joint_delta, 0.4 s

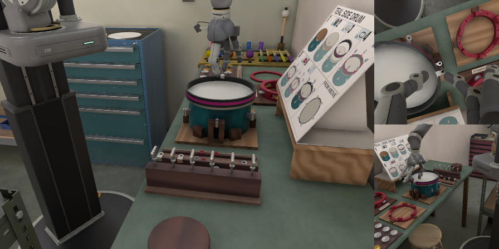R joints -41 40 17 100 -25 45 -48, 387 477 176, -1 7 -100, -18 98 7, 34, tips 0 -30 176, 30 113 167, 0 27 178, -30 112 167. Torso joints 891. Base. Camera 954 -342 468, -59 65 -47, 75 66 -2

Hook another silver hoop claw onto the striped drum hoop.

R613446537577495493350499t500501500i500510492m500500500r500512490 B500500500
